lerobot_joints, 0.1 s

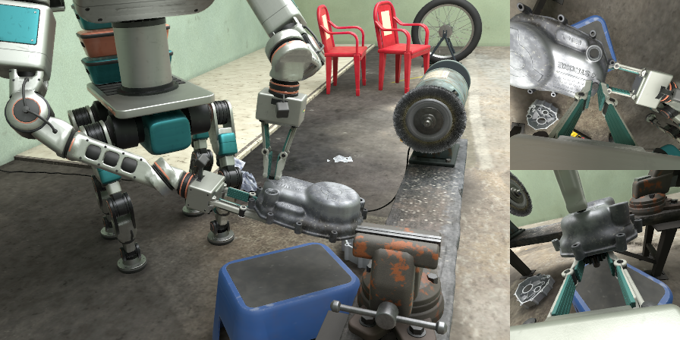R joints 73 18 -80 73 -81 -22 -48, 680 63 375, 67 70 -26, 72 -69 -1, 45. L joints 88 9 -43 79 90 -130 47, 693 84 476, -8 -14 -99, -67 -72 16, 13. Torso joints 27. Camera 1630 -423 909, -83 41 -37, 46 88 -6
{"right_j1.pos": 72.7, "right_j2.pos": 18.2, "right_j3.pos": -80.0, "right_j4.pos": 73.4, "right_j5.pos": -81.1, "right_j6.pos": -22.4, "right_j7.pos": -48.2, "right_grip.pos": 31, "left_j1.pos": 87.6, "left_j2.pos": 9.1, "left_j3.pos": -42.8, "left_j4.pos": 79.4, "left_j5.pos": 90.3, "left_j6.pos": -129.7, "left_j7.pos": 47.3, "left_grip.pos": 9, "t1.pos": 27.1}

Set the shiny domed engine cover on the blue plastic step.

{"right_j1.pos": 73.9, "right_j2.pos": 16.7, "right_j3.pos": -88.4, "right_j4.pos": 62.3, "right_j5.pos": -97.9, "right_j6.pos": -32.6, "right_j7.pos": -21.8, "right_grip.pos": 24, "left_j1.pos": 83.2, "left_j2.pos": 6.6, "left_j3.pos": -45.3, "left_j4.pos": 78.6, "left_j5.pos": 80.9, "left_j6.pos": -122.4, "left_j7.pos": 44.5, "left_grip.pos": 0, "t1.pos": 27.4}
